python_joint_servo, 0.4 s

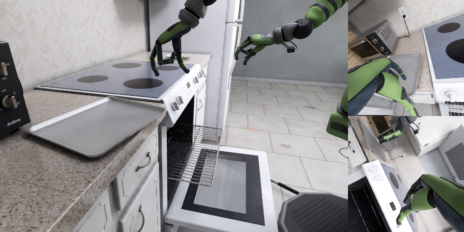R joints -56 47 3 104 -142 33 107, 504 350 1048, 64 16 -75, 28 86 42, 19, tips 16 14 147, 15 63 143, 6 34 80. L joints 40 5 -12 99 -31 29 37, 405 755 1056, 5 -9 -99, -36 -93 7, 55, tips 15 8 143, 15 -91 144, 6 -33 81. Torso joints 456. Camera -235 1099 1215, 80 -44 -40, -48 -88 0
right.servo_j([-0.970, 0.826, 0.060, 1.817, -2.476, 0.573, 1.869])
right.gripper.move(0.019)
right.move_thumb(0.016, 0.014, 0.147)
right.move_index(0.015, 0.063, 0.143)
right.move_middle(0.006, 0.034, 0.080)
left.servo_j([0.695, 0.094, -0.211, 1.725, -0.539, 0.509, 0.649])
left.gripper.move(0.055)
left.move_thumb(0.015, 0.008, 0.143)
left.move_index(0.015, -0.091, 0.144)
left.move_middle(0.006, -0.033, 0.081)
torso.move(0.456)

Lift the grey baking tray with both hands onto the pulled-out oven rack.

right.servo_j([-0.992, 0.991, 0.125, 1.727, -2.805, 0.627, 1.844])
right.gripper.move(0.017)
right.move_thumb(0.015, 0.016, 0.146)
right.move_index(0.015, 0.065, 0.143)
right.move_middle(0.006, 0.034, 0.081)
left.servo_j([0.613, 0.206, -0.342, 1.679, -0.805, 0.552, 1.218])
left.move_thumb(0.015, 0.009, 0.143)
